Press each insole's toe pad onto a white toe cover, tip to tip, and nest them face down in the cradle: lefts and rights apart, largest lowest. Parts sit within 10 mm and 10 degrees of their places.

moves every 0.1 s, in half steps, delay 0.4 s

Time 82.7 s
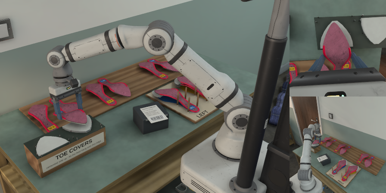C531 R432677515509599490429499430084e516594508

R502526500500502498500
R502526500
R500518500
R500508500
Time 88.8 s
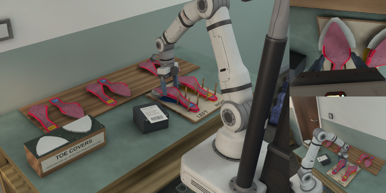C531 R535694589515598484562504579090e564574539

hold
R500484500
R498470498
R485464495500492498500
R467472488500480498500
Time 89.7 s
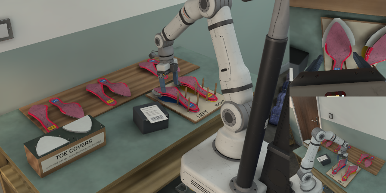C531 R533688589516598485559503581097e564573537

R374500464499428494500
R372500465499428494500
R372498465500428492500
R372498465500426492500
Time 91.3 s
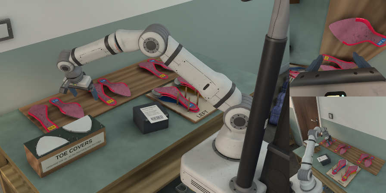C531 R436686562516591538405504530097e513601518

R381508467507438503500
R403520475505450503500
R433524483503464504500
R457522490503478504500
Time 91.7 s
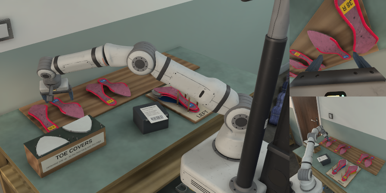C531 R405686553492588546404505474097e500620511

R479512496501490504500
hold
hold
R500498502500500500500
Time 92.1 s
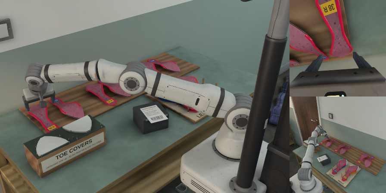C531 R390690549479587545414505449097e494635510

hold
hold
R500524502
R500546502
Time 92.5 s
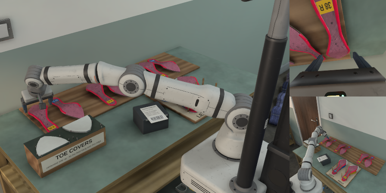C531 R389691549477587544415504448097e494636510

R500544502502500498500
R500520500
hold
R500500500
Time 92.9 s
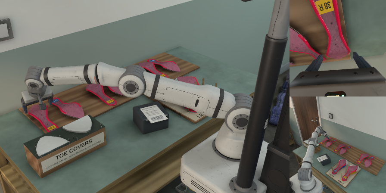C531 R389694549477587544415504448097e494636510

R500500500500500500483
hold
hold
R500500500
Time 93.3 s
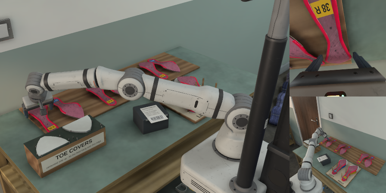C531 R388698549478587545415506448097e493639510

hold
hold
hold
hold
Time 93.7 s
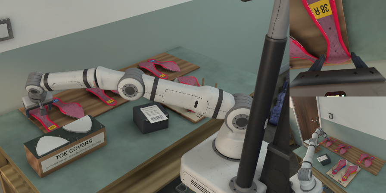C531 R388698549478587545415506448082e493640510

R502486500
R504466497
R509430484500500502500
R518404466501498504500
R528384439504496507500
R542384416504496507500
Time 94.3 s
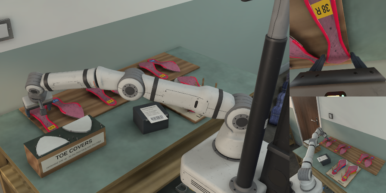C531 R388698549478587545415506447080e493639510

R552402395506494509500
R560428384506492509500
R563460377506492509500
R563482377506492509500
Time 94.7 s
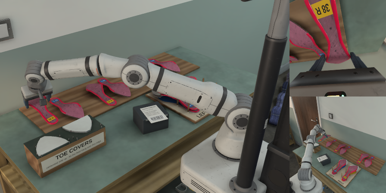C531 R393678540474585546416503446080e502614504

R561496377506492509500
R561500377504492511500
R561502377504492511500
R561506379506492509500
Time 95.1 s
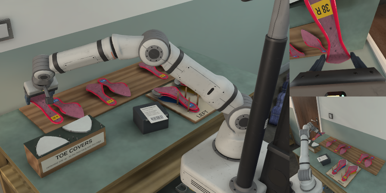C531 R403665520467582548418500443080e513596495

R560520382506492509500
R556538386506492509500
R548554404504494507500
R538560425503494505500
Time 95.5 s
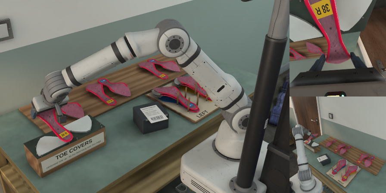C531 R417665492457576549422496437080e527584481

R523552452
R511534475
R504516491
hold
